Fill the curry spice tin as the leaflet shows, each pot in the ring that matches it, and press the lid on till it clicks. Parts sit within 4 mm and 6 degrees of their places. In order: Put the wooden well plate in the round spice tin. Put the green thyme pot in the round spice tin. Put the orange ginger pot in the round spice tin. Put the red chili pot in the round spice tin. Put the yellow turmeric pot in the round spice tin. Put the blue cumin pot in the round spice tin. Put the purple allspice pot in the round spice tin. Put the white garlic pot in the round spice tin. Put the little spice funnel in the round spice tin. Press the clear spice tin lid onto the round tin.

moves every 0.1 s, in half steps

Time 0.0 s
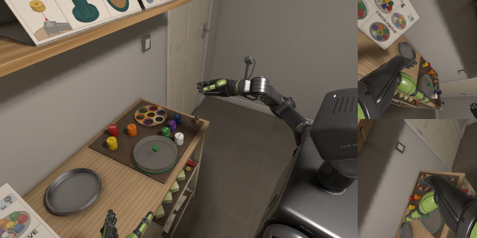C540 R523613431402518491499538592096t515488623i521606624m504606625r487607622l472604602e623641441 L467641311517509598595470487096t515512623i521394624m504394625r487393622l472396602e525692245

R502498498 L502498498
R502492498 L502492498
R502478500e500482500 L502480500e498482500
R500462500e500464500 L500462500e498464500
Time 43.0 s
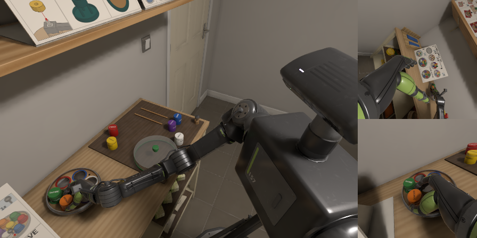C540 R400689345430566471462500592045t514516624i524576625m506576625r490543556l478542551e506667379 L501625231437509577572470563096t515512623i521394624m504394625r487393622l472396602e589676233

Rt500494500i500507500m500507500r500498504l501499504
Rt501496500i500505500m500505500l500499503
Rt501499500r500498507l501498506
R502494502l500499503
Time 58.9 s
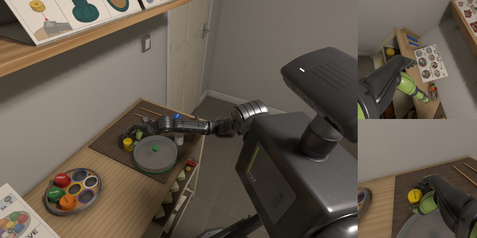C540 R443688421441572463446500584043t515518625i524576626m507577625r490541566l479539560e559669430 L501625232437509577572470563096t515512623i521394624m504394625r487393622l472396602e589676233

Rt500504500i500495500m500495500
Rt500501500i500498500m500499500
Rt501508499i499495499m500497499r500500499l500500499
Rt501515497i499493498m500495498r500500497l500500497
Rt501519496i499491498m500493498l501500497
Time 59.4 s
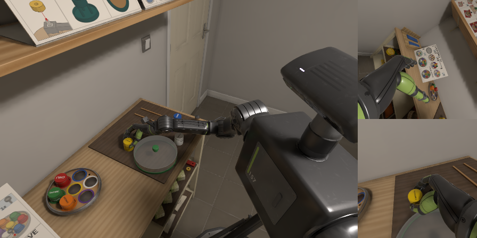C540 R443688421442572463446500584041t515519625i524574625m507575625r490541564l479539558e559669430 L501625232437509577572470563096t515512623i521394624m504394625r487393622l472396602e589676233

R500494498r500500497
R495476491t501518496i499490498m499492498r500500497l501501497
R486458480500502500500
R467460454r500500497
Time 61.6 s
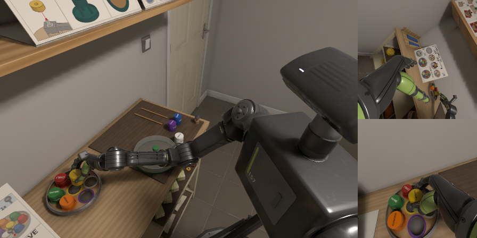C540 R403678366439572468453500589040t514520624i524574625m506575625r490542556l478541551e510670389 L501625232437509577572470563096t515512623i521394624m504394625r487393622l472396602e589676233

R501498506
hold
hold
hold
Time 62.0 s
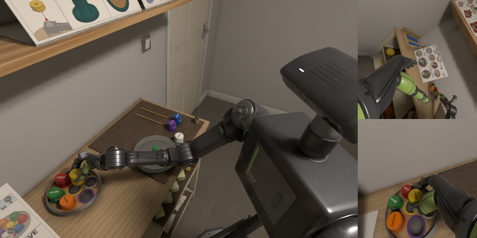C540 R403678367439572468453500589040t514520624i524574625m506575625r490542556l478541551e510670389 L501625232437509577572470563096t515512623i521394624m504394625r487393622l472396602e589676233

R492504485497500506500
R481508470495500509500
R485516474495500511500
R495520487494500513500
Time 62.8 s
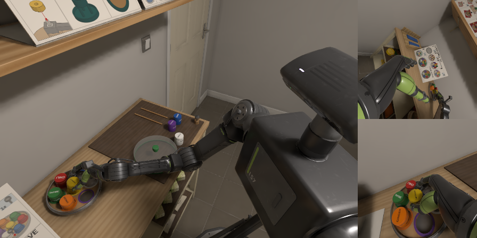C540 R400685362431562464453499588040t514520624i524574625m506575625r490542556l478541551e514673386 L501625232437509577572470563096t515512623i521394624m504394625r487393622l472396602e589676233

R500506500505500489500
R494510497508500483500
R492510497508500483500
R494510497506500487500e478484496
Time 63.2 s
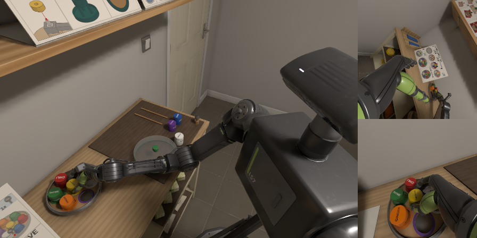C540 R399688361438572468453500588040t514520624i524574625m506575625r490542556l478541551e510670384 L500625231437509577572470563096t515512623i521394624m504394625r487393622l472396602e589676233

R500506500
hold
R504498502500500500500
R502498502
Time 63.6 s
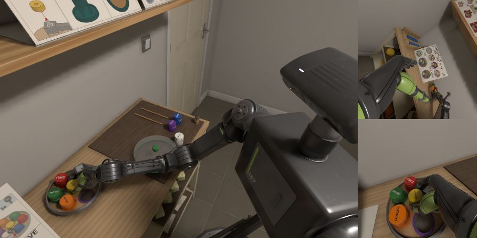C540 R399689361439573468453500588040t514520624i524574625m506575625r490542556l478541551e509669384 L501625232437509577572470563096t515512623i521394624m504394625r487393622l472396602e589676233

Rt502513497i499492499m500493498r500501500
Rt501505500i500497500m500498500
Rt500499500i500501500m500501500r500499500
Rt500497500i500503500m500504500r500499500
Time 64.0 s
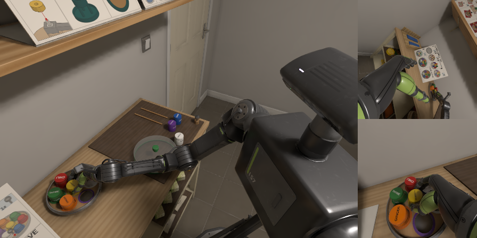C540 R399689361439573468453500588043t515518625i524575625m506576625r490542556l478541551e509669384 L501625232437509577572470563096t515512623i521394624m504394625r487393622l472396602e589676233

Rt500496500i500505500m500506500
Rt500494500i500507500m500506500r500500503l500500503
Ri500504500m500503500r500499504l500499503
Rt500497500r500499508l501498506
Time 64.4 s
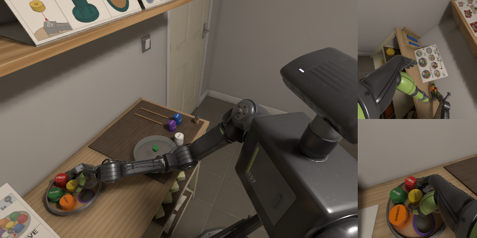C540 R399689361439573468453500588054t514512625i524581625m506582625r490541560l478541553e509669384 L501625231437509577572470563096t515512623i521394624m504394625r487393622l472396602e589676233

R502496502l500499503
R507478509500498500500t501500500
R516462520500496498500r500500502l500500502
R537464544501492494500
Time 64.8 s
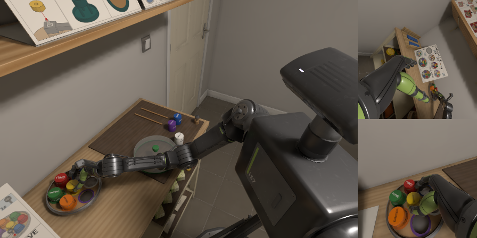C540 R401684364441574467451500587055t515512625i524581625m506582625r490540565l478540557e510669386 L500625231437509577572470563096t515512623i521394624m504394625r487393622l472396602e589676233

R557474567501486492500r500500501
R568484578499484492500l500500502e548514588
R571490581499484492500
R569494580499482492500
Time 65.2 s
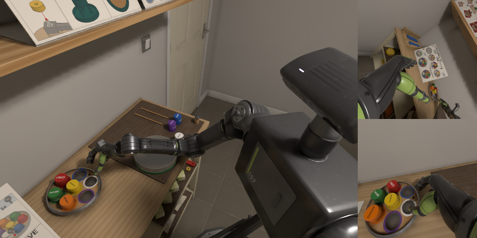C540 R414681378449577462443503582055t515512625i524581625m506582625r490540566l478540559e520672404 L501625232437509577572470563096t515512623i521394624m504394625r487393622l472396602e589676233

R569494580499482490500
R570494578501482490500l501499500
R570496578501484492500e567478586
R570496578499484494500
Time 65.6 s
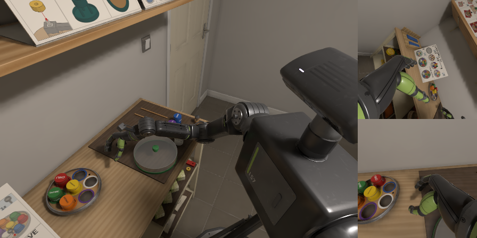C540 R432681398460580455433508573055t515512625i524581625m506582625r490540566l479539559e534670422 L500625232437509577572470563096t515512623i521394624m504394625r487393622l472396602e589676233

R570494578498484496500
R570494578498486498500
R570494576500488498500
R570494576500488500500
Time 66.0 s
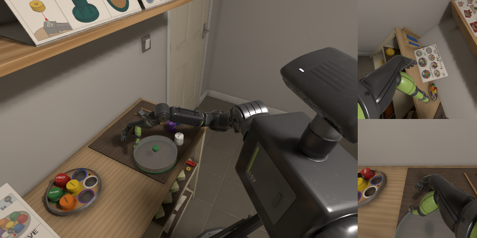C540 R447680415467580451425510566055t515512625i524581625m506582625r490540566l479539559e551663436 L501625232437509577572470563096t515512623i521394624m504394625r487393622l472396602e589676233

R570496576498488502500
R570496576498490502500
R570496576500490502500
R570496576500490502500
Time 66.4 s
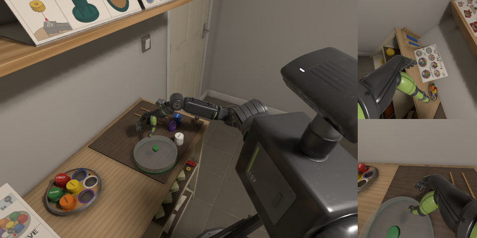C540 R463679432469579447420509560055t515512625i524581625m506582625r490540566l479539559e570659440 L501625232437509577572470563096t515512623i521394624m504394625r487393622l472396602e589676233

R570498576498492504500
R570498576498492504500
R570498576498490504500
R570496576497490506500
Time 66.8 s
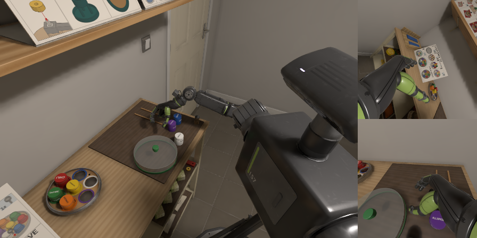C540 R479678450470577444416507554055t515512625i524581625m506582625r490540566l479539559e582656439 L501625232437509577572470563096t515512623i521394624m504394625r487393622l472396602e589676233

R570496576499492506500
R568498574499492506500
R568498574497492508500
R570498574497492508500
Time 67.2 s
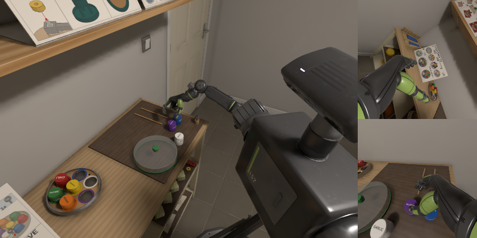C540 R494678467469574440413503549055t515512625i524581625m506582625r490540566l479539559e587655437 L501625232437509577572470563096t515512623i521394624m504394625r487393622l472396602e589676233

R566498572497494508500
R550496556499494506500
R534496538500496504500
R518498520
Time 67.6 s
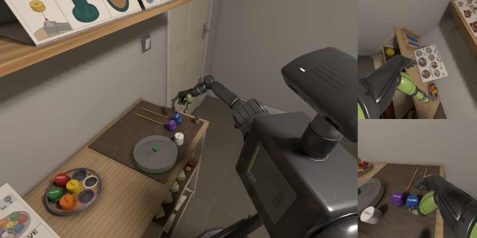C540 R504677478467572438411500546055t515512625i524581625m506582625r490540566l479539559e587653439 L501625232437509577572470563096t515512623i521394624m504394625r487393622l472396602e589676233

hold
hold
hold
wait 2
R498498496
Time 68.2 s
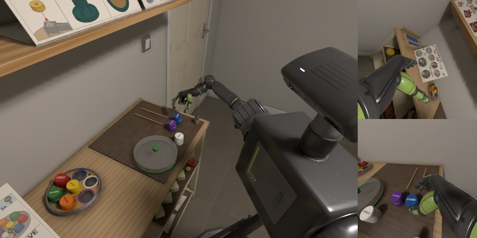C540 R505678478468572438411500546055t515512625i524581625m506582625r490540566l479539559e586653439 L501625232437509577572470563096t515512623i521394624m504394625r487393622l472396602e589676233

R497498494
hold
hold
hold
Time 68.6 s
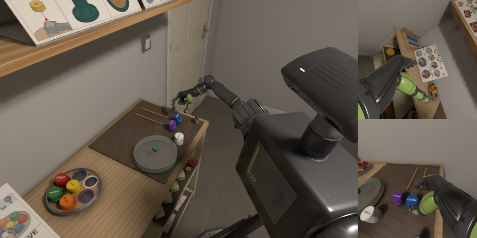C540 R504678478468572438411500546055t515512625i524581625m506582625r490540566l479539559e587653439 L501625232437509577572470563096t515512623i521394624m504394625r487393622l472396602e589676233

R493518489
R488538479
R486546478
R490542483
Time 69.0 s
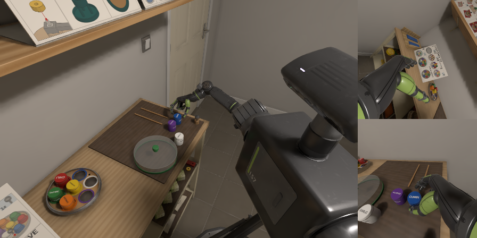C540 R502686474468572438411500546055t515512625i524581625m506582625r490540566l479539559e586657436 L501625232437509577572470563096t515512623i521394624m504394625r487393622l472396602e589676233

R495526489
hold
hold
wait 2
Rt500506500i500495500m500494500
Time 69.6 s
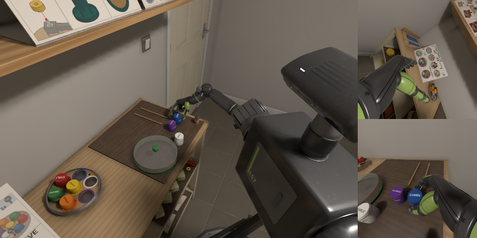C540 R502688474468572438411500546054t515512625i524581625m506582625r490540566l479539559e586658435 L501625232437509577572470563096t515512623i521394624m504394625r487393622l472396602e589676233

Rt500510500m500490500
Rt500506500i500495500m500495500
Rt500504500i500495500m500495500
Rt500499500i500495500m500501500
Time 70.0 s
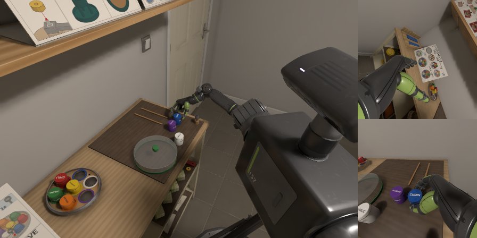C540 R502688474468572438411500546043t515518625i524575625m506575626r490540566l479539559e586658435 L501625232437509577572470563096t515512623i521394624m504394625r487393622l472396602e589676233

Rt500503499i500499500m500498499
Rt500511498i499497499m500495498r500500498l500501498
Rt501518497i499495499m500492498r500500497l501500497
R498494498t501518497i499493499m500492498
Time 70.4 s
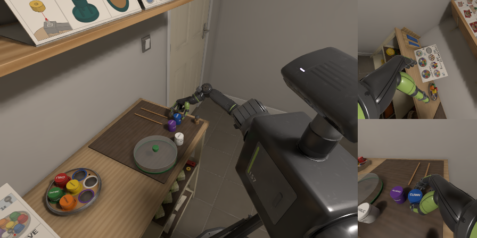C540 R502688473468572438411500546040t515519624i524575625m506575625r490540564l479539557e586658435 L501625232437509577572470563096t515512623i521394624m504394625r487393622l472396602e589676233

R498472498i499492499m500491498r500500497l501500497e507486509
R494446495i499491499m500490498r500500497
R482422482500498500500l500500498
R467410468500496500500r500500497l500500498
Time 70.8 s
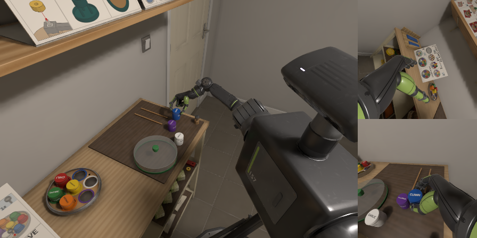C540 R499675471468572438411500545040t515519624i524574626m506574625r490540561l479539555e587655437 L501625232437509577572470563096t515512623i521394624m504394625r487393622l472396602e589676233

R449418454500494500500
R434432440500492500500t501517496r500501497l500501498
R425450431500492500500
R420464426500492500500e465486522
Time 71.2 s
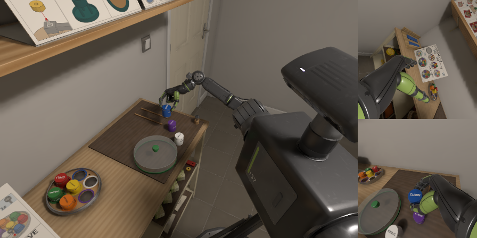C540 R485662458472572437408500540040t515519624i524574626m506574625r490541558l479540552e583651442 L501625232437509577572470563096t515512623i521394624m504394625r487393622l472396602e589676233

R418478426500490500500r500501499l500501499e459486524
R418486426500490500500e453488523
R416492426500492502500e447488520
R416496424500492502500r499501499l500501499e443484520
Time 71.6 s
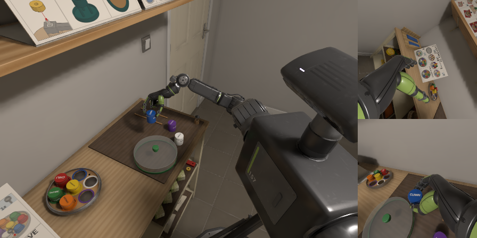C540 R467660442477572435406500533040t515519624i524574626m506574625r490541557l478541552e572648447 L501625232437509577572470563096t515512623i521394624m504394625r487393622l472396602e589676233

R418498424500492502500
R418498424500492500500
R416498424500492500500
R418498426500492502500
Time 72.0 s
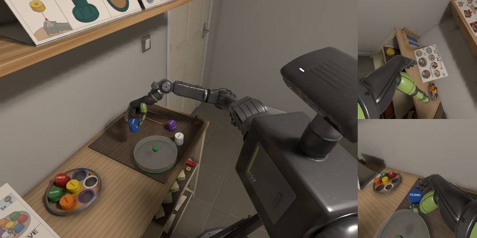C540 R448660425482572433404501526040t515519624i524574626m506574625r490542556l478542551e557642452 L501625232437509577572470563096t515512623i521394624m504394625r487393622l472396602e589676233

R425498431500492502500
R431498438500494500500
R436498444500496502500
R443498453500496502500
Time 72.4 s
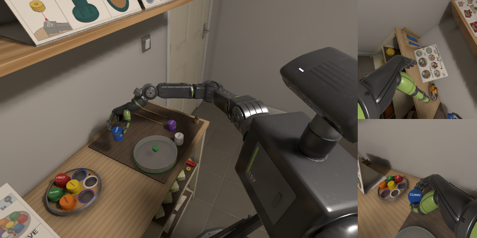C540 R434661411486572432402501521040t515519624i524574626m506574625r490542556l478542551e541632453 L500625232437509577572470563096t515512623i521394624m504394625r487393622l472396602e589676233

R449498456500496502500e437528471
R443504449500496502500e433558452
R431516438500494500500
R427530433500492500500
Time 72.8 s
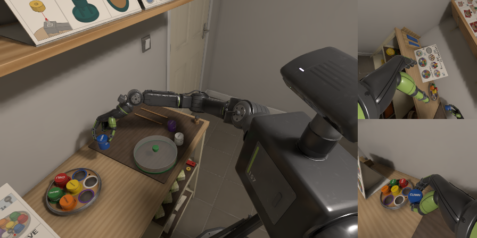C540 R420663399489572431401501516040t515519624i524574626m506574625r490542556l478542551e525641444 L501625232437509577572470563096t515512623i521394624m504394625r487393622l472396602e589676233

R435552438500492502500
R453566454
R478562477
R497542494502500500500
